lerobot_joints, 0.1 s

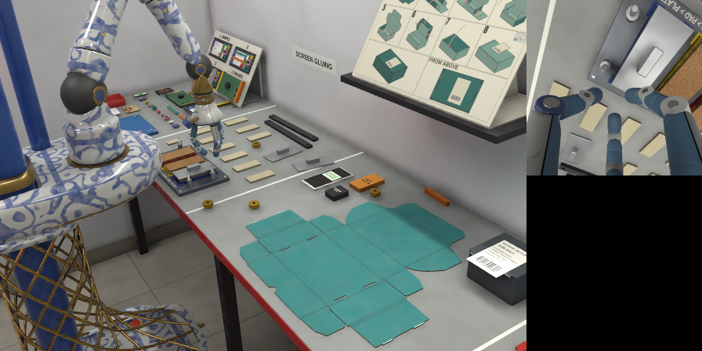R joints -34 32 -27 132 27 22 -105, 392 38 90, 0 -7 -100, 0 100 -7, 31, tips 0 -24 146, 20 12 146, -20 12 146. Torso joints 557. Base. Camera -168 -1414 808, 39 79 -47, 87 -48 -7
{"j1.pos": -33.6, "j2.pos": 32.0, "j3.pos": -26.9, "j4.pos": 131.8, "j5.pos": 27.0, "j6.pos": 21.9, "j7.pos": -105.0, "grip.pos": 22, "thumb_x.pos": 0.0, "thumb_y.pos": -24.4, "thumb_z.pos": 146.4, "index_x.pos": 20.0, "index_y.pos": 11.8, "index_z.pos": 146.2, "middle_x.pos": -20.1, "middle_y.pos": 12.1, "middle_z.pos": 146.3, "t1.pos": 557.4, "forward.pos": 0.0, "left.pos": 0.0, "turn_left.pos": 0.0}

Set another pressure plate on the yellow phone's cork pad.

{"j1.pos": -29.5, "j2.pos": 36.3, "j3.pos": -28.0, "j4.pos": 122.8, "j5.pos": 27.8, "j6.pos": 27.0, "j7.pos": -107.2, "grip.pos": 22, "thumb_x.pos": 0.0, "thumb_y.pos": -24.5, "thumb_z.pos": 146.4, "index_x.pos": 19.4, "index_y.pos": 12.1, "index_z.pos": 145.8, "middle_x.pos": -19.8, "middle_y.pos": 12.1, "middle_z.pos": 146.0, "t1.pos": 557.7, "forward.pos": 0.2, "left.pos": 0.2, "turn_left.pos": 0.0}
